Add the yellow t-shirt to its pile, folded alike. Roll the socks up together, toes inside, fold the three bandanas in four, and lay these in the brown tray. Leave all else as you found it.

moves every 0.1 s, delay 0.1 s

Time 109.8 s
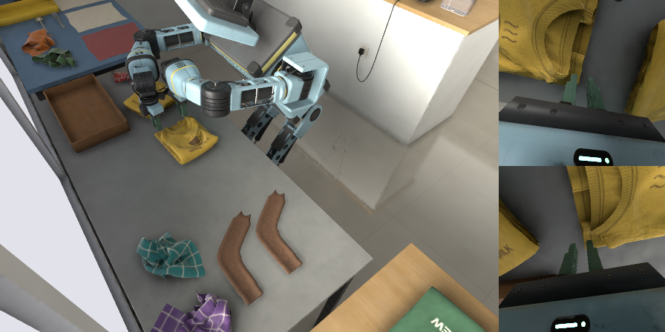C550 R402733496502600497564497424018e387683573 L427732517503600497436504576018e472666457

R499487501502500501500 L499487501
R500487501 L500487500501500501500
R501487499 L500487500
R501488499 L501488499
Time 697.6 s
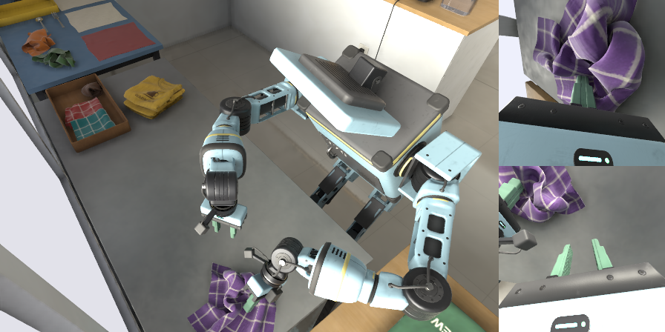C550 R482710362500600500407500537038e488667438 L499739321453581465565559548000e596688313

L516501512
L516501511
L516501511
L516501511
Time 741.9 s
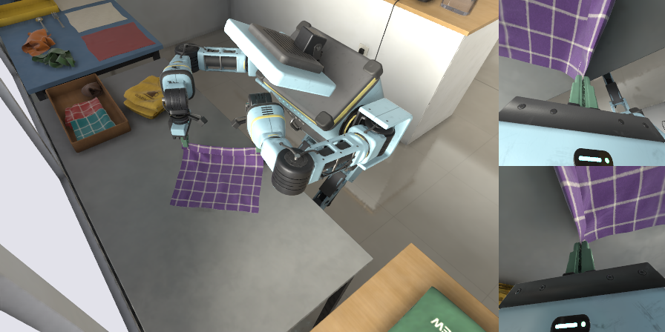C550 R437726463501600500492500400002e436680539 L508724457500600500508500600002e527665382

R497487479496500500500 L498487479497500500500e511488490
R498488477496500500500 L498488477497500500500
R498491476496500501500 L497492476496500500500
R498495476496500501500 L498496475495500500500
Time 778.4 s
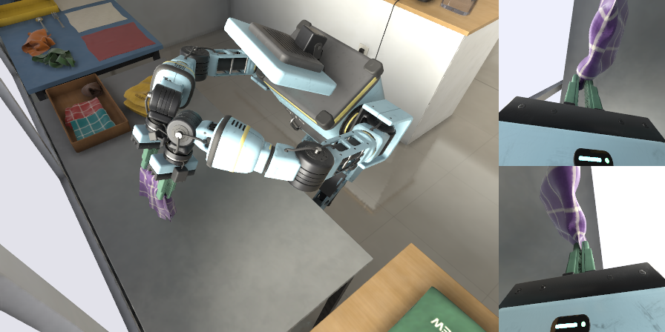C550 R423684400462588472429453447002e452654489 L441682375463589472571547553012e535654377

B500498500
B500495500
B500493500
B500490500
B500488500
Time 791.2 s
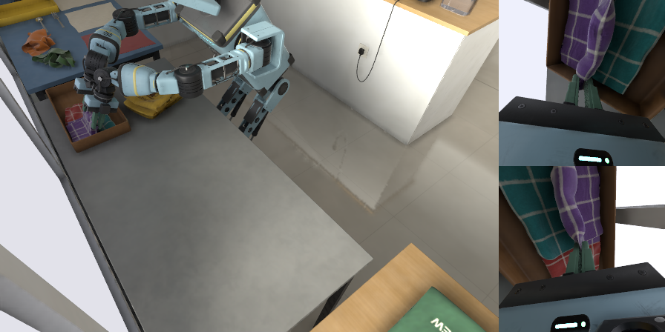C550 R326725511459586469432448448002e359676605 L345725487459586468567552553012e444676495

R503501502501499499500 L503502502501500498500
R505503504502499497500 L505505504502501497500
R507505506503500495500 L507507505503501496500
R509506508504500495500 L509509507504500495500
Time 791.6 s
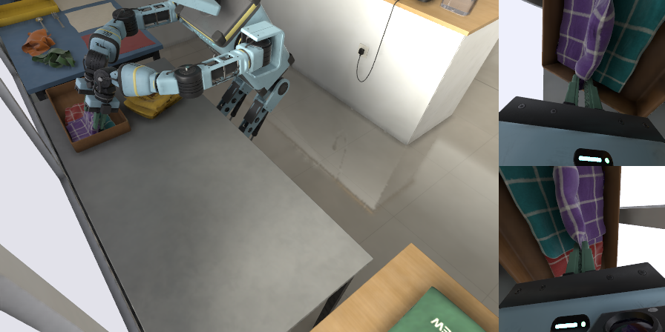C550 R328726512462587470431451446002e358676605 L347726488462588470569548554012e444676495

R511507508504500495500 L511509508504500494500
R510507508504500495500 L510509507504500495500
R508505506503500495500 L508508506503500496500
R505504504502500497500 L506506504502500497500
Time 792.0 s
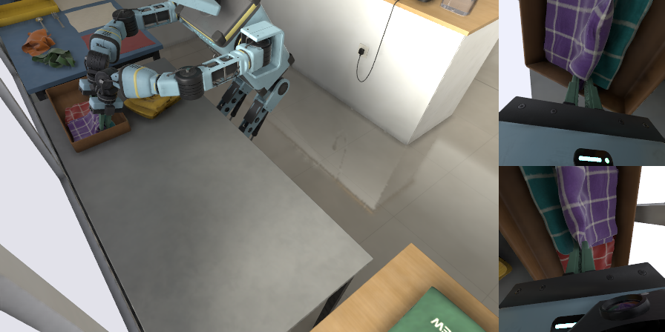C550 R332729516468591475428460444002e358677606 L351730491469592475572540556012e444678494

R503503503502500498500 L504503503
hold
hold
hold
R502499501500500500516 L501500501501500499510
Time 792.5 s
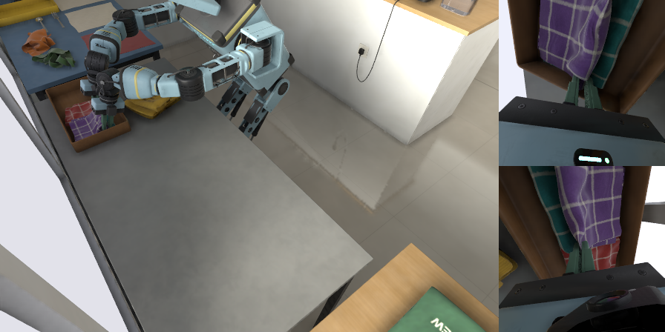C550 R333730517471593477427463443002e358677606 L352731492470593477573538557012e445678494

R503499501501500499535 L502499502502500498526
R504497503502500497500 L503498503503500497500
R505496503503500496500 L504496504503500497500
R503496503502500497500 L504496503502500497500
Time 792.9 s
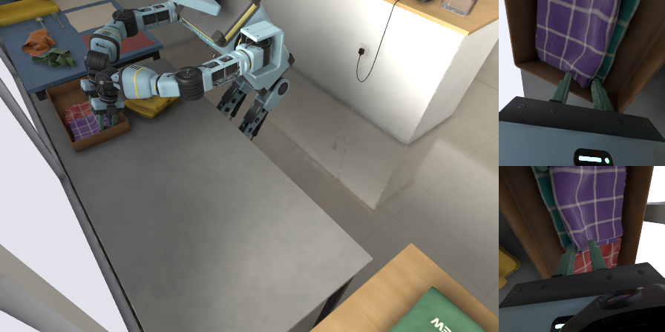C550 R334729517473594478426465442034e358677606 L353731493473594479574534558038e444678495

R502498502 L502497501501500498500
R501499501501500499500 L501499501
hold
hold
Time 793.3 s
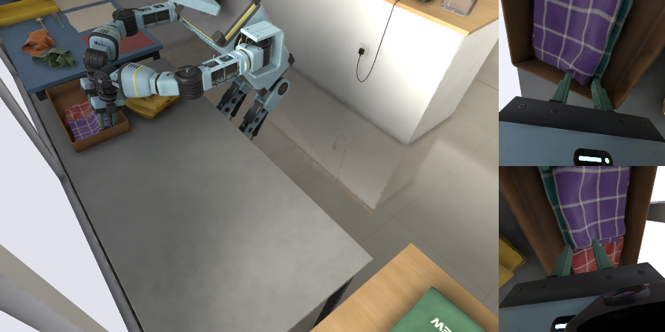C550 R335728518476595480425469441037e358677605 L354729494476595481575531558038e444677495

hold
hold
R500498500500501500506 L500498500501500499506
R501496501 L501496501
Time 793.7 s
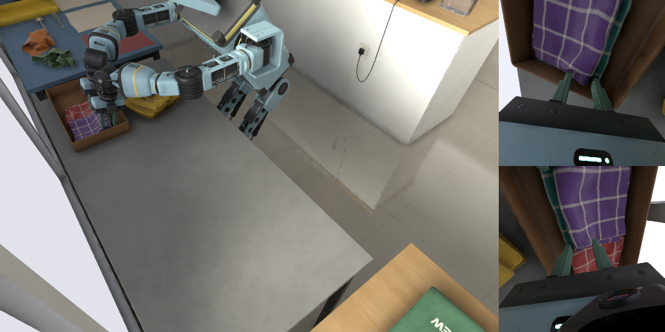C550 R335728518476595481425469441039e358676605 L354729494476595481575531559038e444677495

R502493502501500498500e501491498 L502492502501500498500
R503490503502500497500e501492498 L504489503502500497500
R503486502502500497500e502492497 L503484503502500498500e500489501
R503487502502500498500 L503482501502500498500
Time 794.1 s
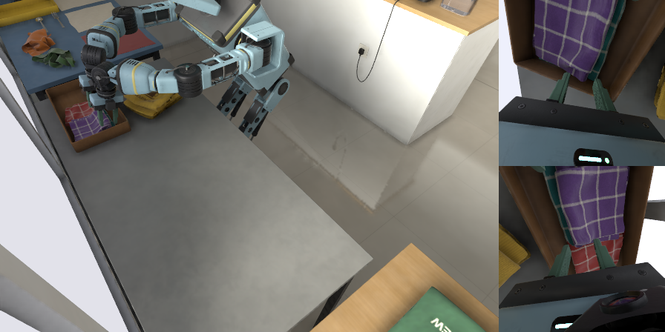C550 R336725519478596483424472441043e359674605 L355726495479596484576526559044e444676496

R501482501501500499500 L501476500
R501485501 L501480501501500499500
R500483500 L500479501
R500482500 L500478500
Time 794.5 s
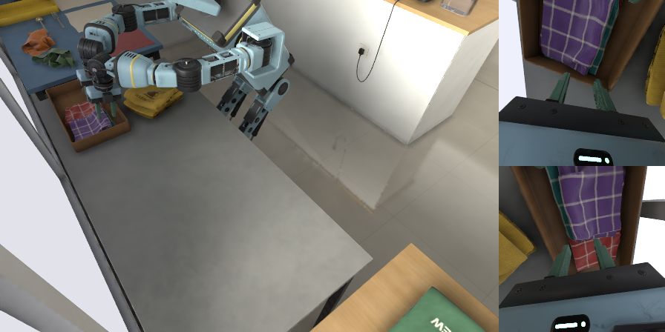C550 R337717519480597484424474441043e359671604 L356716495480597485576524560044e443671496

R500481500 L499478499
R499480498500500501500 L498479498499500501500
R498479497 L498479497
R499479496499500501500 L498479496499500501500
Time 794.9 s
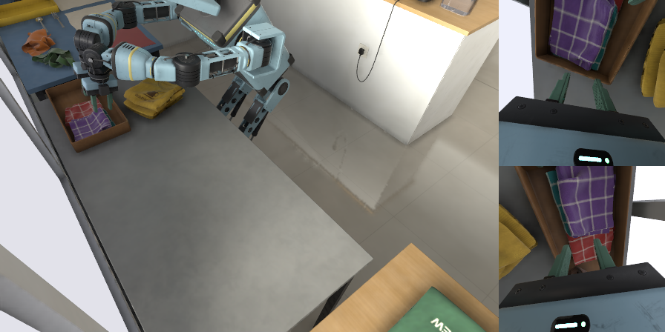C550 R336709519479597484424474441043e361667603 L355707494480597484576526560044e443666498

R498482497499500501500 L498482497
R498485498 L498486497
R499490498 L498492498
R499494498 L499495499499500501500
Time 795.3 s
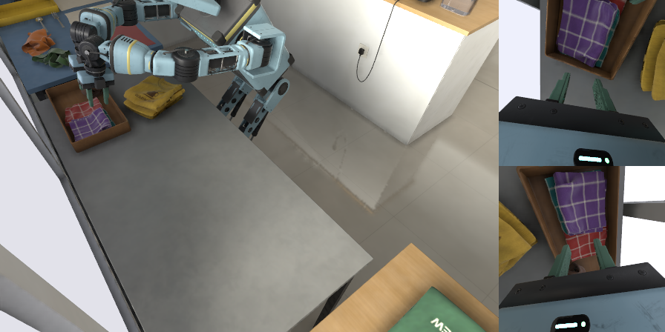C550 R336702518478596483424473441043e363663601 L354700493479596484576526559044e442663500

R499497499499500501500
L500499499
hold
hold
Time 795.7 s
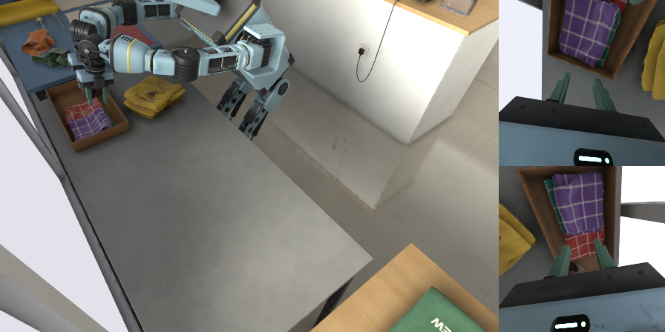C550 R335700517478596482424472441043e363662601 L354699493478596483576528559044e442662500

R500502500501500499493 L500502500501500500493
R500505500 L499505500501500499500
R500509499501500499493 L498509501501500498500
R499513499501500498500 L497514502501500498493
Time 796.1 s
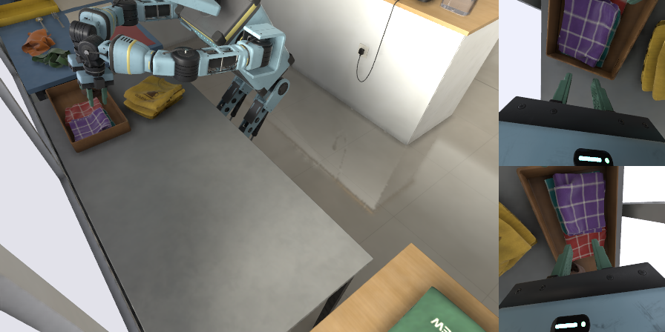C550 R336702517479596483424473441031e363663600 L354700493479596484576526559037e441663501

R498518499502500497493 L497519503502500498500e495506505
R498522498503500497500 L496523503502500497493
R499523498503500497493e505507492 L496523503502500497500
R499523498502500497500 L496524503503500497493
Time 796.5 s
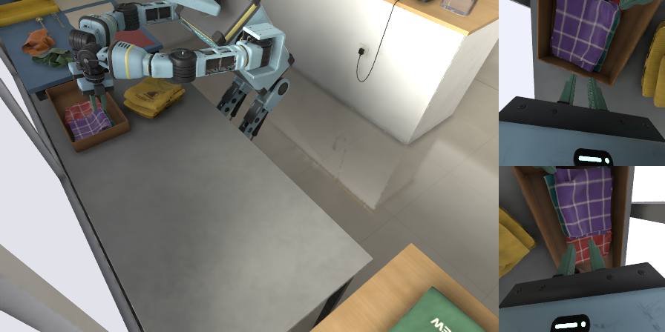C550 R335710517483598487423478440018e364667598 L353709494483598487577522560023e439666503

R498522499502500497493 L496524503503500497500
R499524499503500497500 L496525503502500497494
R498519498502500497497 L496520502501500498500
R499515498501500498500 L497515502501500498497
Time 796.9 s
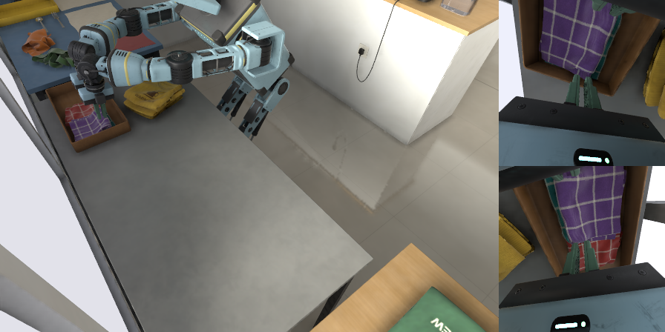C550 R334720516487599491422484439005e367671594 L351719495487599490578516561010e435671509

R499509500501500499497 L498510501
R500505500501500499500 L499506501501500499497
L500503500
R500501500
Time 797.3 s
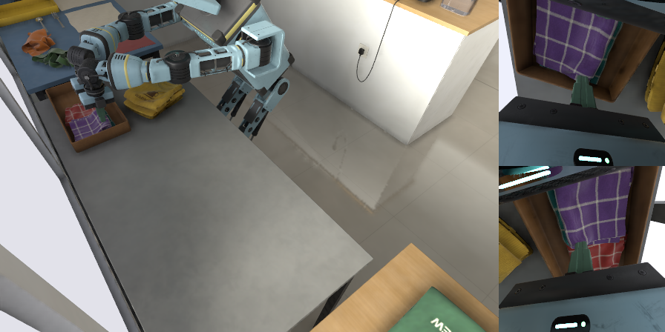C550 R334724516489599492422486439000e369673592 L350723496489599492578513561000e432674513

hold
hold
hold
R500501500 L500500500
L500501500
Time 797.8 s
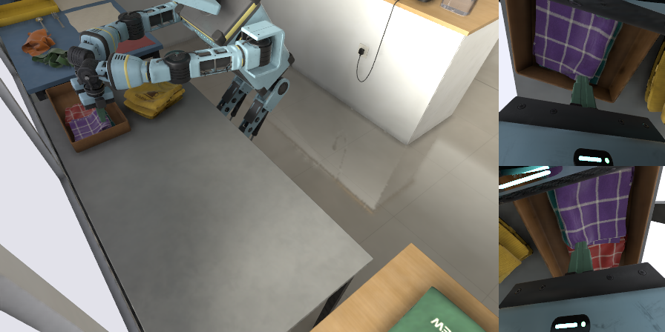C550 R334724516489599492422486439000e369673592 L350723496489599492578513561000e432674514

R500503500 L500503500
R500505500 L500505500
R501506500 L501506501
R501505500 L501505501
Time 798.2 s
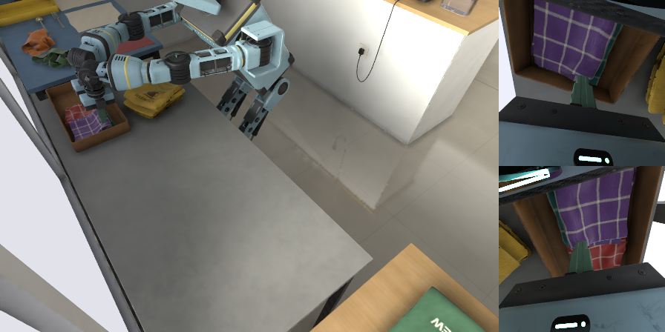C550 R334726516489599492422487439000e369674592 L350725496489599492578513561000e432674513

R501505500 L501505500499500500500
R500505501 L500506500
R500506501 L501506501
R501506501 L501506502
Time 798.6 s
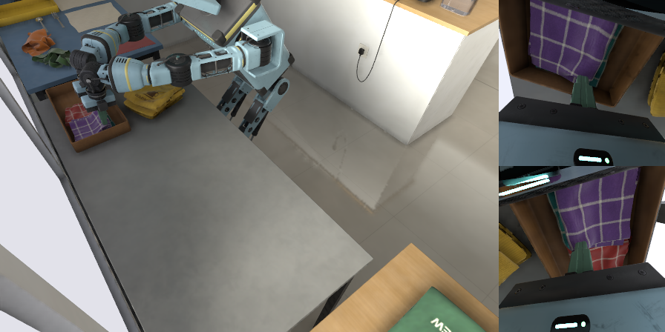C550 R334728516489599492422486439000e368675592 L350727496489599491578514561000e433676512

R502506500 L501506501
R501505500 L501505501
R501505501 L502505501
R501505502 L502505500
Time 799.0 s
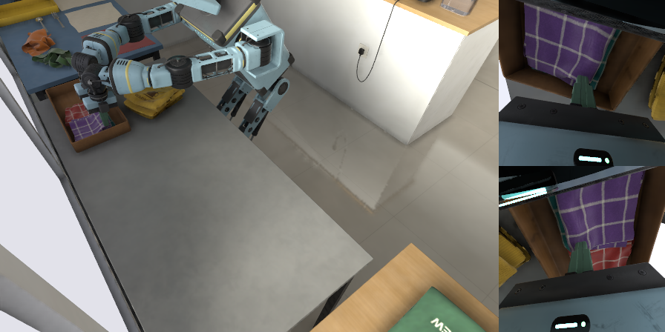C550 R335730517489599492422486439000e368677593 L351730497489599491578514561000e433677510

R502505501 L501505501
R502505501 L501505502
R502506502 L502506501
R502506502 L502506501
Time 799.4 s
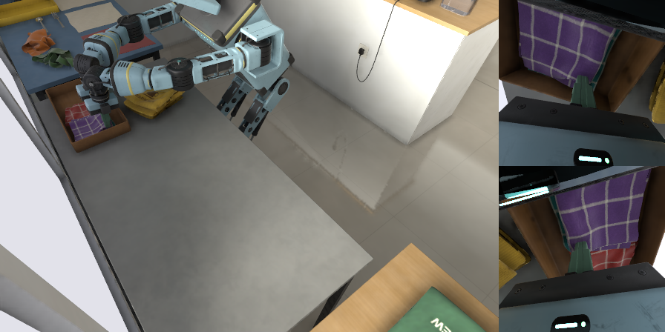C550 R335732517489599492422486439000e366678594 L351732497489599491578514561000e434678509

R502505501 L502505501
R501505501 L501505501
R501506501 L501505501
R501506501 L501506501
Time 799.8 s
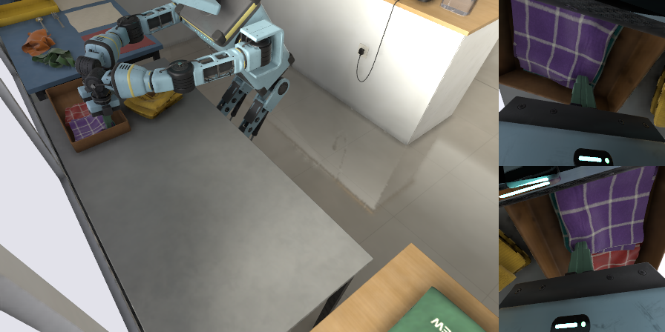C550 R336735518489599492422486439000e365679596 L352734497489599491578514561000e435680507

R500506501 L501506501
R500506500 L501505500
R500506500 L501505500
R501505500 L500505500
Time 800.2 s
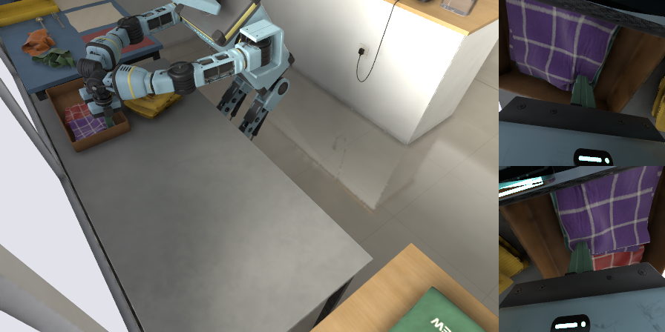C550 R336737518489599492422486439000e365681596 L353736498489599491578514561000e436681506

R500504500 L500504500
R500503500 L500504500
R500500500 L500500500
hold
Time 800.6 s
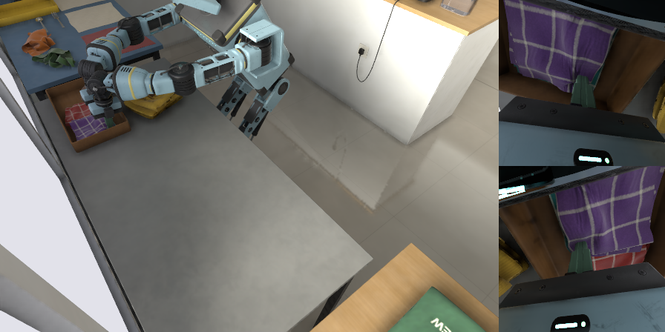C550 R337739518489599492422486439000e365682596 L353737498489599491578514561000e436681506

hold
hold
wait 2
R500498500499499500500 L500499500
R500496500 L500497500
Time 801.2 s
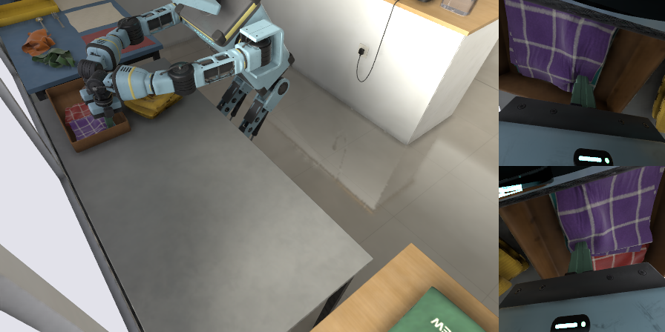C550 R337738518489599492422486439000e365682596 L353737498489599491578514561000e436681506

R499492500500500500500 L500493499
R500489500 L500488499
R501485500 L500484499
R500482501 L500481500
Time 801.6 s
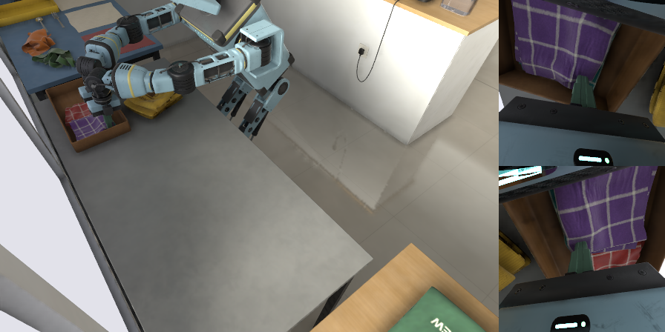C550 R337734518489599491422486439000e365680597 L353733498489599491578514561000e436680506

R500480501499500501500 L500480500500501501500
R500480501 L501480499499501501500
R500479502499500502500 L502479498499500502500
R500479503498500502500 L503479499499500502500
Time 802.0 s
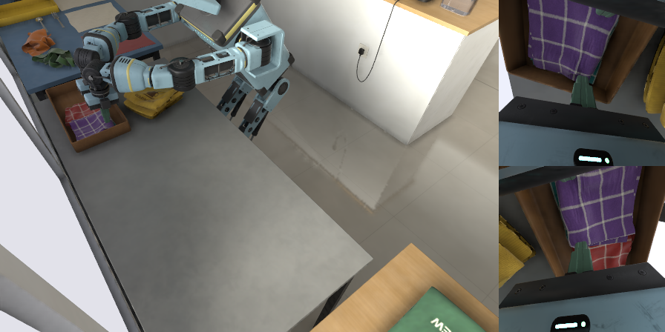C550 R337726518488599490422485439000e364676598 L353724497488599490578516560000e436676505

R500480504498500502500 L504480499498500502500
R501480503499500502500 L504479499498500502500
R501480502499500502500 L504480498499500502500
R502480501498500502500e497487506 L504480498499500502500e506487494
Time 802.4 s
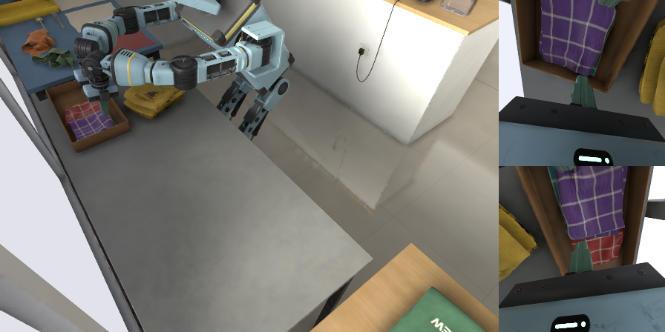C550 R337717520485598488423481439000e361672601 L355715497485598488578520560000e439672501

R502480502498500503500 L504480498498500502500
R503480502498500503500 L504480499498500502500
R503481501498500502500 L505480499498500503500
R504482501499500502500 L505481499
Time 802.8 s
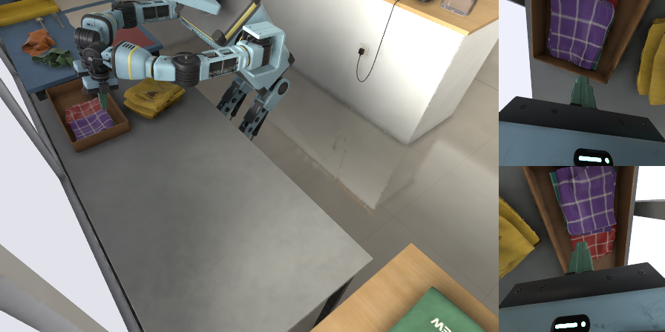C550 R338708520481597484424476440000e360667604 L356707496481597485577524559000e442666499

R503484501499500502500 L504484499499500502500
R503487500499500502500 L503488500499500502500
R502492500499500501500 L502491500
R501495500 L501494499
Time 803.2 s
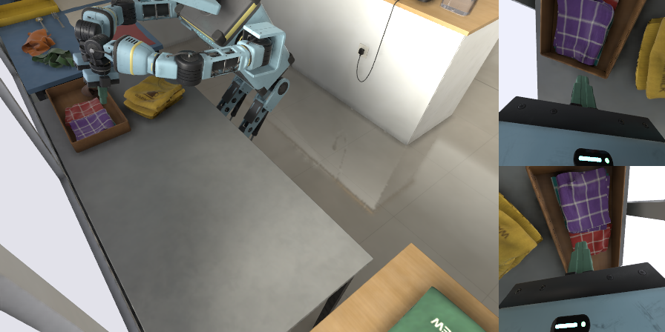C550 R339701521478596483424472441000e360664605 L358700496478596484576527559000e445663496

hold
R500499500
hold
hold
R499499502500500500540 L501499501499500500540
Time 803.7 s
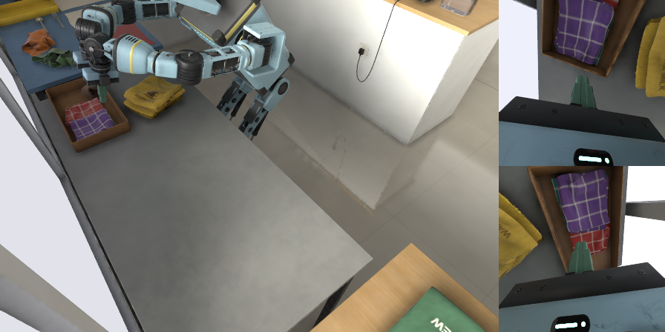C550 R339700521478596483424472441000e360663605 L358699496478596484576527559000e445663496

R498497505500500500540 L502497501499500500540
R496494510500500500540 L503493500500500500540
R495491514500500500540 L505491501500500500540
R493488520500500501535 L507488502500500501535
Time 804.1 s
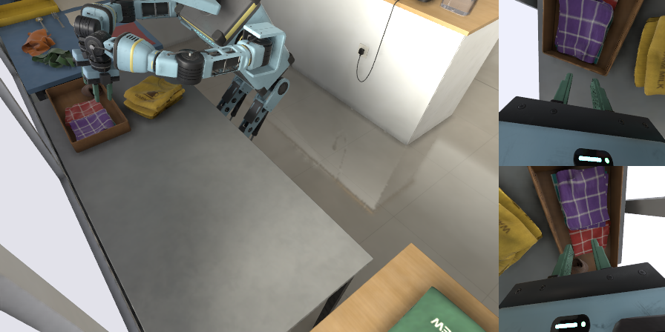C550 R338699524478596482425472441042e359663607 L359697496478596483576528559042e446662496

R493486524 L509485502
R493484526e491490525 L510483502499499500500
R493484526500500500540 L511483504499500500540e508488496
R494484527 L512484504
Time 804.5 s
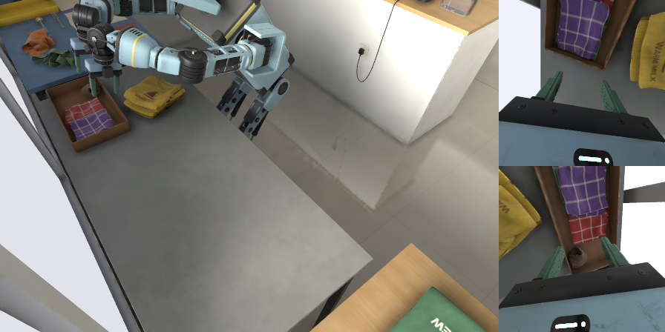C550 R335692534477596482425471441076e355660616 L363691497477596482576529559076e449659494

R496484526499500501500 L513484503499500501500
R497484526 L513485504
R498485527500501501500 L514484504499499501500
R499485527499500501500 L515484505499500501500
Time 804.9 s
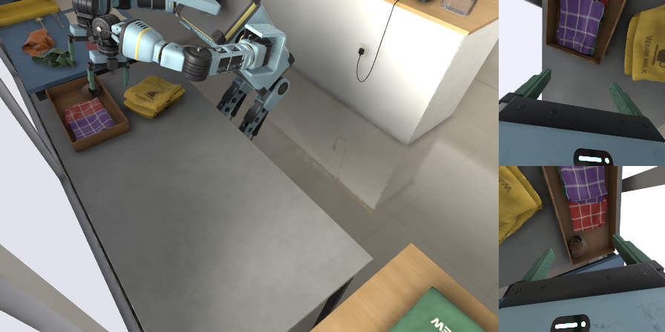C550 R333685545476595481425469441110e351657627 L369684499476595481575531558110e453655491

R500484527499500501500 L517484505499500501500
R501485527499500501500 L517484506499500501500
R502486526499500501500 L517485506500500501500
R503488523500500501500 L515488506500500501500
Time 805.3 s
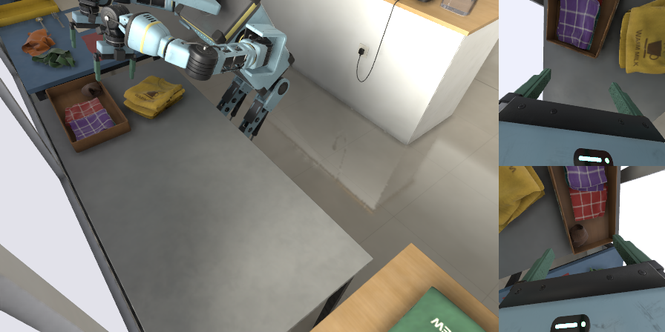C550 R333678557474594479426467442110e349656638 L376677502474594479574533558110e458652488

R503490518500500501500 L512490504
R502494512 L508494503e507493498
R500497507 L505497502500500500500e505494499
R500499503 L503499501e502499499
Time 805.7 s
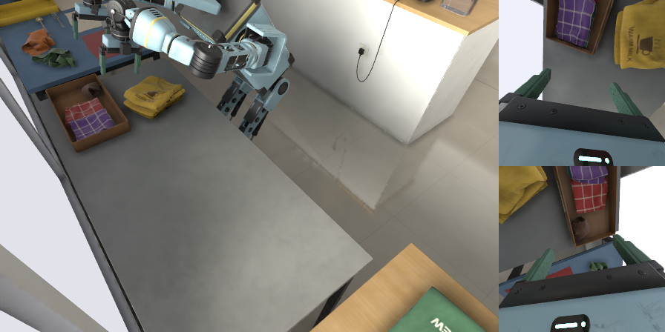C550 R334675564473594479426466442110e349655645 L381673503473594479574534558110e462649486

hold
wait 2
L499500500
hold
L500500500
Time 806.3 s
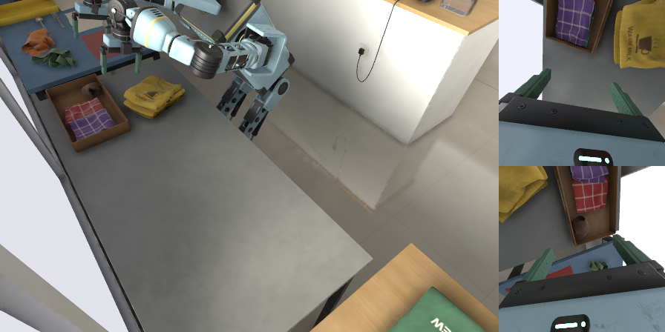C550 R334674565473594479426466442110e349655646 L381673504473594479574534558110e462649486

hold
hold
hold
hold
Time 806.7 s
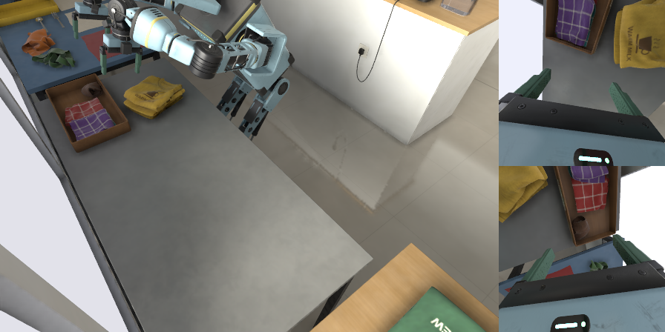C550 R334674565473594479426466442110e349655646 L381673504473594479574534558110e462649486

hold
hold
hold
hold
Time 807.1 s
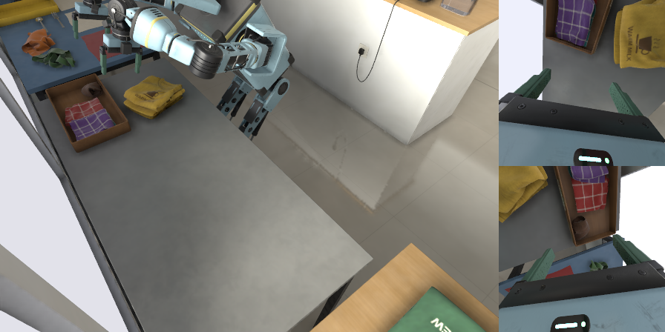C550 R334674565473594479426466442110e349655646 L381673504473594479574534558110e462649486

done
